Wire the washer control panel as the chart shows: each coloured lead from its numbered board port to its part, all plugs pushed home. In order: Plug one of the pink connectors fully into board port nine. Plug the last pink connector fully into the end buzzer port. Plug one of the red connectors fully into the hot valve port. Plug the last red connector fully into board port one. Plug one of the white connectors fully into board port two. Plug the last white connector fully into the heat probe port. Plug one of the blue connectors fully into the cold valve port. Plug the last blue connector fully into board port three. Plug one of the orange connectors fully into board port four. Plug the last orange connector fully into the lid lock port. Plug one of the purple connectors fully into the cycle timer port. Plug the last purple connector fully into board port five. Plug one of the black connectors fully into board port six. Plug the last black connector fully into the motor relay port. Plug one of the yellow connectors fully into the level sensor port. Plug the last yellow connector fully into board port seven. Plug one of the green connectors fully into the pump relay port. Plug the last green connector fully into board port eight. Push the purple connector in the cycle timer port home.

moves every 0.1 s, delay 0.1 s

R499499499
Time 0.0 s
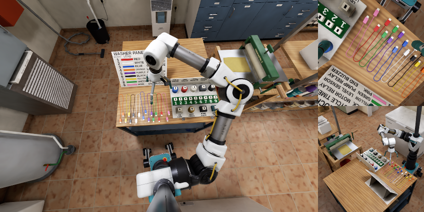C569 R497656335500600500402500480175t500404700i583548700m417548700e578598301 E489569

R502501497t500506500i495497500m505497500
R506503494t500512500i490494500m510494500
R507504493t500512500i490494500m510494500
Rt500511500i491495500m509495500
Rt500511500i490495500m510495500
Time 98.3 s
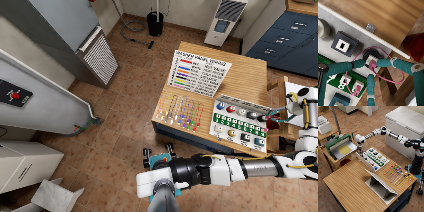C569 R705694304501600500595499468027t500480700i517510699m482510700e644621231 E489569

Ri496498501m504498501
hold
Ri496498501m505498501
Ri494497500m506497500
Ri494497499m506496499
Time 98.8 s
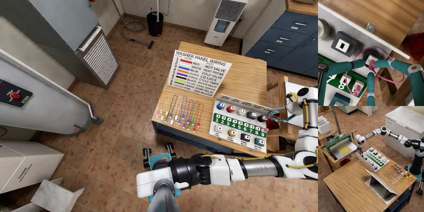C569 R705694304502600499595498468022t500480700i514508700m486508701e643621231 E489569

hold
hold
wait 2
R498500498
R498501498
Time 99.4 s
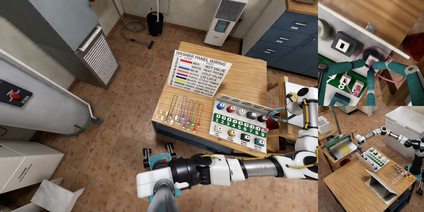C569 R705694304502600499595498468013t500480700i508505699m492504700e644621232 E489569

R498503498
R498504499
R498507499
R498510500m501501500
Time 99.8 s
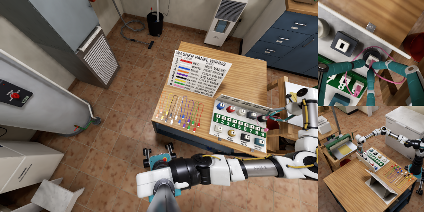C569 R705695304502600499595498468012t500480700i508505699m492504699e644621231 E489569

R498514500i499500501
R498517500i499500502m500503502
R498517500i498500502m500503502
Rm501504502
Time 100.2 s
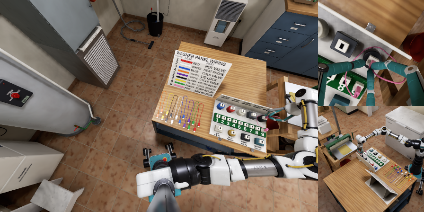C569 R706696304503600500595497468010t500480700i506503698m493503698e645622232 E489569

R499508500i500501502m500504502
R499503500
R500502500
hold
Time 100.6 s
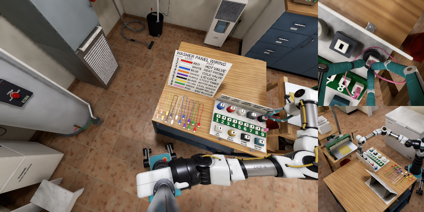C569 R706696304503600500595497468010t500480700i506503699m494503699e645622232 E489569

Ri503501501m499501501
Ri506502501m498502501
Ri506502500
Ri506502500m497503501
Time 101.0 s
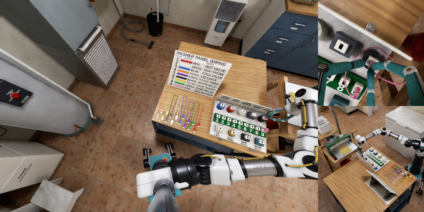C569 R706696304502600499595498468010t500480700i506503699m493504699e645623232 E489569

Ri505502501m496504502
Ri503502502
Ri499501501m497504502 E493498
Ri496499500m498503502 E471494
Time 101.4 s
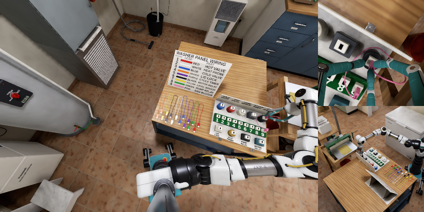C569 R705696304502600499595498468015t500480700i512506700m493504699e645622232 E489569

Rm499503502 E439487
Rm500502502 E404480
Ri497498499m501502502 E375473
Ri495497498 E358470
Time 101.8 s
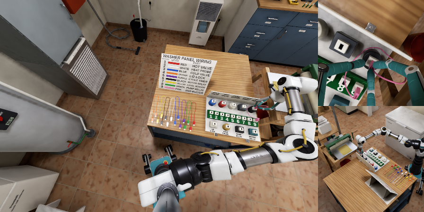C567 R688697341502600500599498486013t500480700i510505700m493504699e642623259 E478566

Ri493497497 E354469
Ri491497497m500503502 E364471
R499503498i490497497m499504502 E388476
Ri490498497m499504502 E422483
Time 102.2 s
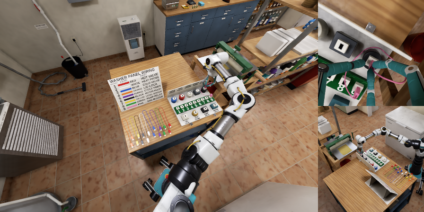C560 R597699424502600501590498544013t500480700i509504700m493504699e604625330 E444559

hold
hold
hold
hold
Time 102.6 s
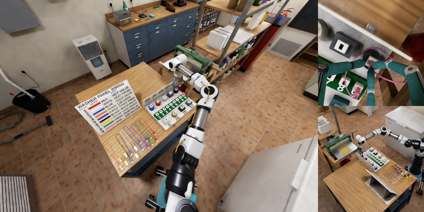C556 R543700441501600502575498566013t500480700i509505700m493504700e575626352 E429556

hold
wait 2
R501492498t500501500i509505500m489506500
R500481496t500495500i516509499m482511500
R494466486500498499500t500491500i521512499m477513499
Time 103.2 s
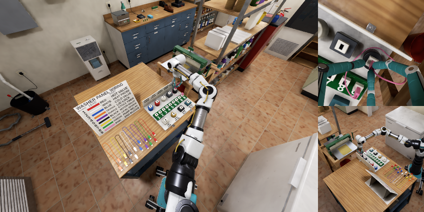C556 R541700441501600501575498566019t500480700i511507699m488507700e574626352 E429556

R487455471502495498500i511506500m490506500
R476456451503488495500i502501500m499501500
R468463435503481492500m503498500
R462478425501474487500
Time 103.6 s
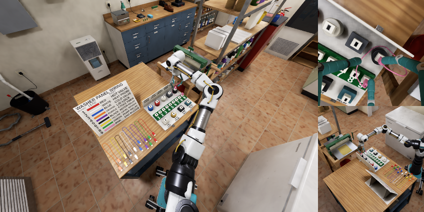C556 R537688432504600504570494571047t500471700i526515699m474516700e577620347 E429556

R459491420499469483500m501499500e502475485
R457500419494466481500e489483497
R457505419489464480500
R457506421483465480500e464488513
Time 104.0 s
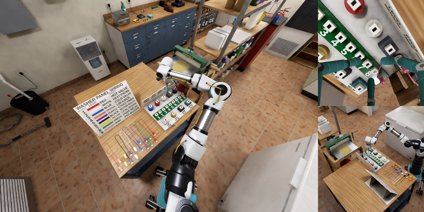C556 R525684408521598507540485590045t500471700i525514699m475514699e580610341 E429556

R458508422477465481500e449479513
R458507423472467483500e437471509
R459508423467469486500e430469506
R459508425463471491500e435486511
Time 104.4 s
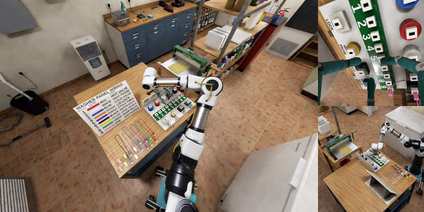C556 R513686383541591497502503600045t500471700i525514699m475514699e568603343 E429556

R460508427460473496500e446505518
R462508430458476501500
R464508433457478505500
R467514436458482509500
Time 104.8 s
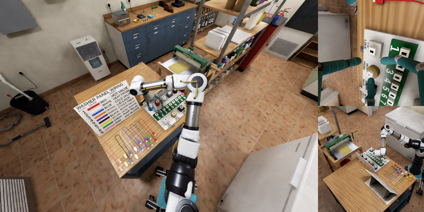C556 R502688359551582474474543586045t500471700i525514699m475514699e550600347 E429556

R469521440461485512500
R474533449470490512500
R480542459480494509500
R486549469489497506500
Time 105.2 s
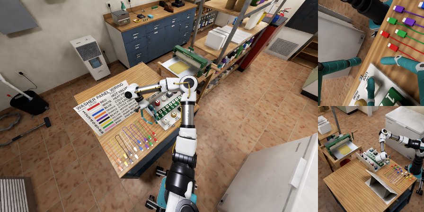C556 R492695339549572452456569558045t500471700i525514699m475514699e543611355 E429556

R490551476e483526512
R492547482e483523510
R494540486e485519508
R497526491
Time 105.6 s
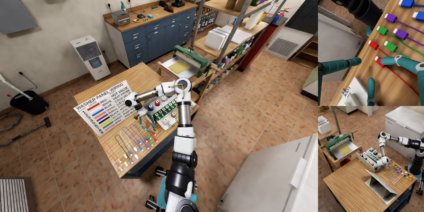C556 R489711331548570448453571552045t500471700i525514699m475514699e537619358 E429556

hold
R500504497
hold
hold
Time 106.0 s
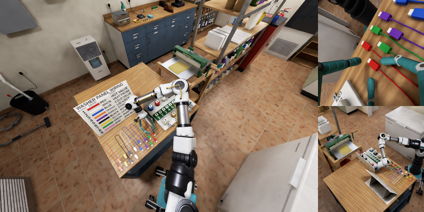C556 R488716330548571448452571552045t500471700i525514699m475514699e535622360 E429556

hold
R502501498t500506499i496498500m504498500
R504504497500501500500
R506508495t500506500i496498500m504498500
R507510493t500504500i496498500m504497500
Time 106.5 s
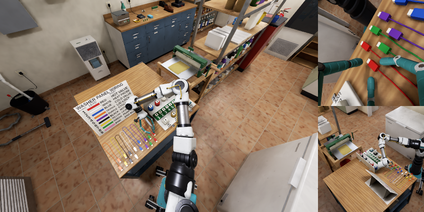C556 R488717330547571448452571553037t500476699i522513699m478513699e535622360 E429556

R505510494t500504500i496498500m504497500
R503510496t500505500i496498500m504498500
R501507498t500505500i496498500m504498500
Rt500504500m504498500
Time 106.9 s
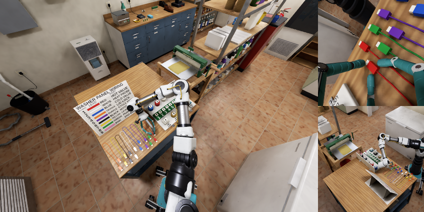C556 R489720328547571447453571553026t500481699i518509699m483509699e535624360 E429556

R502503498t500505500i496500501m504500500
Rt500505500i496501501m504500501
Rt500505500i496501501m504500501
Rt500505500i495501501m504500501
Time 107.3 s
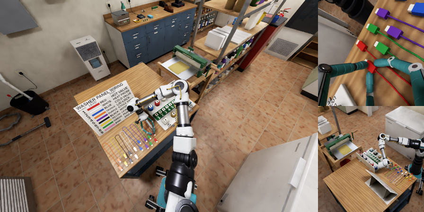C556 R489721328547571447453571553015t500488699i515504699m487505699e535624361 E429556

Rt500505500i499504500m500503500
Rt500501500i498503500m502502500
Rt500506497i490499497m510497497
Rt500511495i483495495m517493494
Rt500515494i478492493m522490492
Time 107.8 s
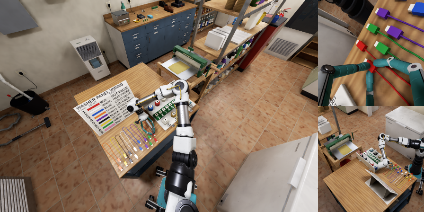C556 R489722328547571447453571553010t500492699i514503699m489504699e535624361 E429556

hold
hold
Ri479493492
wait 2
R502490499
R502478501
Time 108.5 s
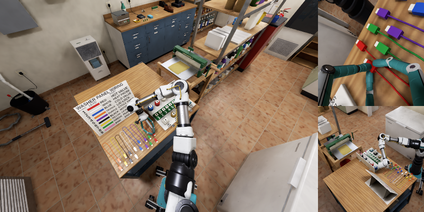C556 R489721328547571447453571553007t500495698i513503699m490503699e535624361 E429556

R503458505499499502500
R503442511498499504500
R504430518495498507500
R505427525493496510500
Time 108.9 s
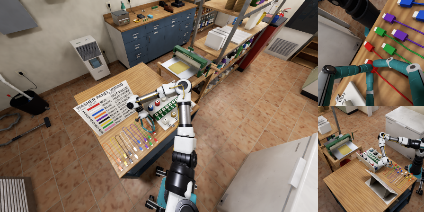C556 R490712330546571447451570552005t500497697i513504699m489503700e540622360 E429556

R508434534489493518500e534508498
R510446541486489526500e533508497
R512465546485487533500e532505495
R512480547486485537500e530510496
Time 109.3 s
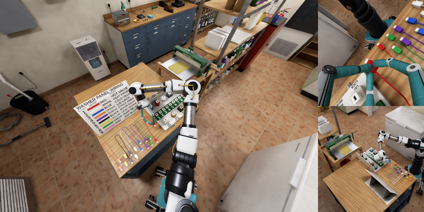C556 R490691340537573442437565542005t500497697i513504699m489503700e552623359 E429556

R512491546490484539500e530518498
R512496545493483540500e528523499
R512498544497483541500
R512499544500482541500
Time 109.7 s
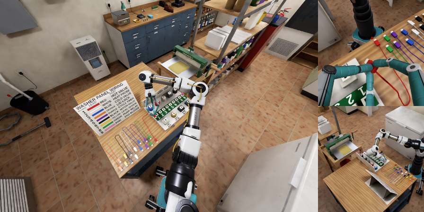C556 R492686354515575436410537522005t500497697i513504699m489503700e563626357 E429556

R512498544504482541500
R512498544508481540500
R512498544512480539500
R511498545515480538500
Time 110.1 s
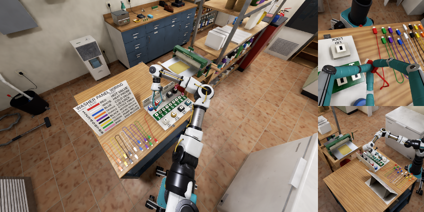C556 R494686369493577437400493504005t500497697i513504699m489503700e571629354 E429556

R511498545518479536500
R511498545521479534500
R511499545524479531500
R510502543526480528500
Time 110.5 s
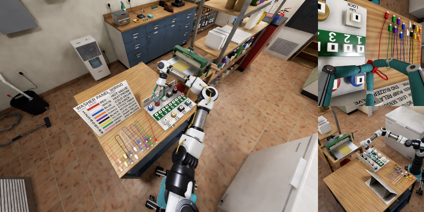C556 R496686384473580447413456478005t500497697i513504699m489503700e576630352 E429556

R509513538523483522500
R507525530518487516500
R504532521511492509500
R503531513506496504500
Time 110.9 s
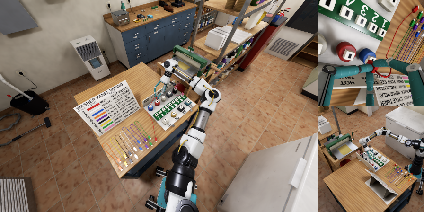C556 R497690398460582460434444450005t500497697i513504699m489503700e580632351 E429556

R501521505
R501511501
hold
hold
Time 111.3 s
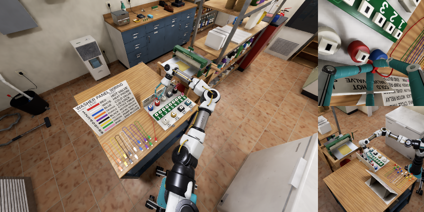C556 R498698402458583463438444445005t500497697i513504699m489503700e580634351 E429556

hold
hold
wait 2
R502503500499500503500
R503506501497500506500
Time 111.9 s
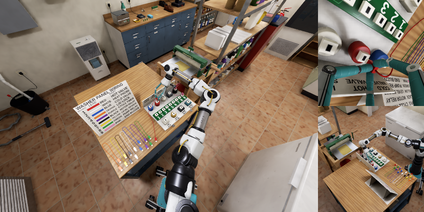C556 R498698402458583463438444445005t500497697i513504699m489503700e580634351 E429556

R503508501497500506500
R502507500498500505500
R500505499499500503500
R500503498499500502500
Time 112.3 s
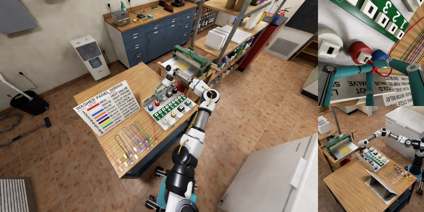C556 R498701402454579461441439447005t500497697i513504699m489503700e580635351 E429556

R500502498
R501502498499500501500
R501502498499500501500
hold
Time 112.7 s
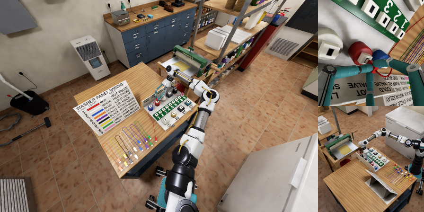C556 R498702402452578460442438447005t500498697i513504699m489504700e580636351 E429556

hold
R500500498
hold
hold
Rt500489504i488495496m513494495
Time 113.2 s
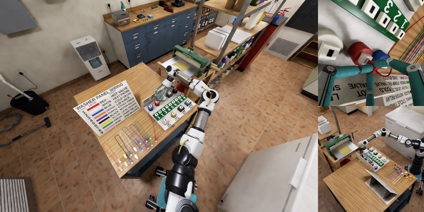C556 R498702402452577459443437448005t500498696i513504699m489504700e580636352 E429556

hold
Rt500489504
Rm513496495
Rt500501500i487497496
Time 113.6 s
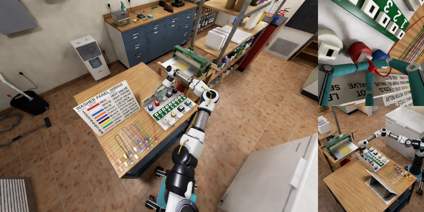C556 R498702402452577459443437448012t500488700i513503699m489503700e580636352 E429556

Rt500504499i489498497m510497497
hold
hold
hold
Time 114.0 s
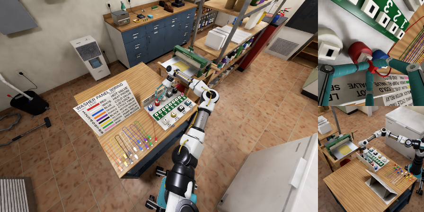C556 R498702402452577459443437448011t500490700i513503699m489503700e580636352 E429556

R500500498t500501499
R499501497
hold
R499501497
hold
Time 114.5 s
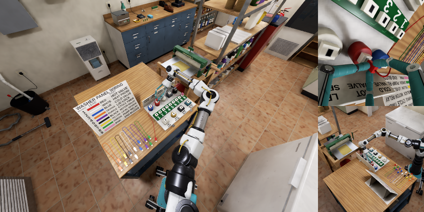C556 R497702402452577459443437448010t500491699i513503699m489503700e580636352 E429556

hold
Ri485495495m514496494
Ri474491489m523492490
hold
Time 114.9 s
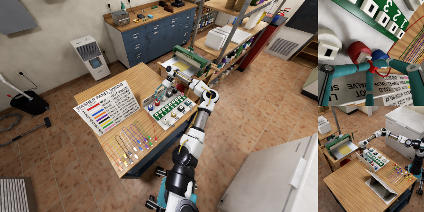C556 R497702402452577459443437448010t500491699i513503699m489503700e580636352 E429556

Rt500500501
Ri476493491m523494491
hold
Rt500502500
hold
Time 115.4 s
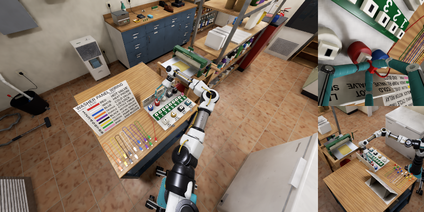C556 R497702402452577459443437448009t500491700i512502698m489502699e580636352 E429556

hold
R501501498
hold
R501503498
R501505498
R501507498
